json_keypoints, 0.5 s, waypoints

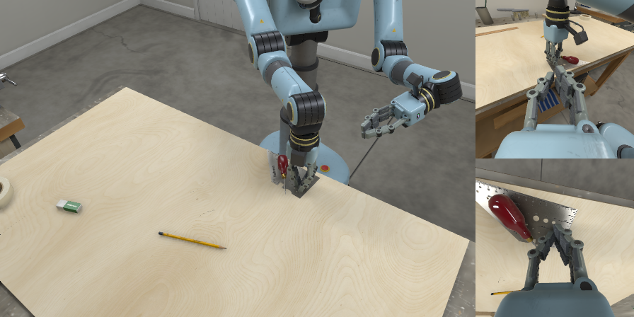R 675 -199 21, 2 1 -100, 54 84 2, 0. L 631 -28 124, 24 -93 -27, -97 -25 0, 3. Camera 1295 -419 738, -72 8 -69, 15 99 -5
{"right": {"points": [672.3, -200.2, 141.3, 669.7, -207.8, 21.2, 680.5, -191.1, 21.5]}, "left": {"points": [601.5, 84.0, 155.8, 619.7, -30.7, 123.6, 641.5, -25.0, 123.6]}}

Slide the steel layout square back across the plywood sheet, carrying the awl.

{"right": {"points": [635.1, -289.7, 129.6, 631.2, -299.0, 9.6, 641.6, -281.9, 9.6]}, "left": {"points": [602.2, 82.3, 155.6, 618.4, -32.9, 123.2, 643.9, -26.3, 123.2]}}
